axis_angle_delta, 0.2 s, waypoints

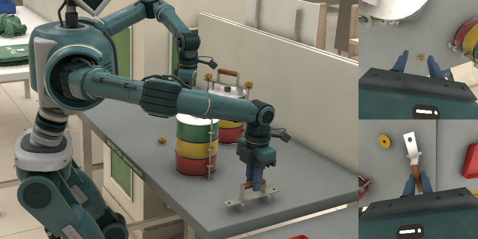R 517 -366 887, 0 0 -100, 41 -91 0, 17. L 403 99 971, 0 0 -100, -33 -94 0, 50. Base. Camera 101 -1680 1584, 14 92 -35, 99 -14 3

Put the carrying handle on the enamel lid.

right position: -0.2 0.5 2.8; rotation: 0.00 0.00 1.00 3.0; gripper: 0.0
base: 0.0 0.0 0.0
